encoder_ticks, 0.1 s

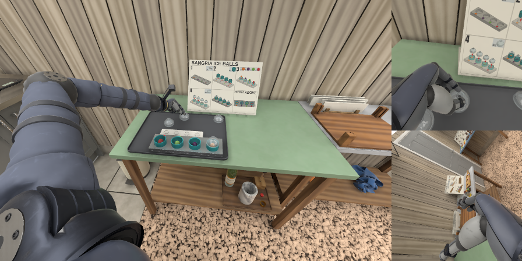R joints 54 73 11 137 60 -95 148, 422 -355 495, 89 45 7, 45 -85 -29, 96, tips 15 -12 123, 21 106 124, 4 106 125, -13 107 122, -28 104 102. L joints -59 114 29 85 48 -12 123, 646 487 65, 49 -46 -74, -68 -73 0, 5, tips 15 -31 125, 16 -59 126, 6 -44 69, -10 -40 61, -21 -40 55. Torso joints 595. Base. Head 34 41. Camera 121 48 515, 63 42 -65, 56 -83 0
2668,2876,2178,3610,2728,969,3733,96,15,-12,123,21,106,124,4,106,125,-13,107,122,-28,104,102,1375,3341,2373,3016,2590,1913,3445,5,15,-31,125,16,-59,126,6,-44,69,-10,-40,61,-21,-40,55,595,0,0,2048,2436,2511

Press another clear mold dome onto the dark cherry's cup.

2670,2876,2176,3610,2728,969,3734,96,15,-12,123,21,106,124,4,106,125,-13,107,122,-28,104,102,1496,3334,2295,3081,2646,1879,3398,0,16,-38,123,18,-50,123,6,-44,66,-10,-41,58,-21,-41,54,595,0,0,2048,2435,2511
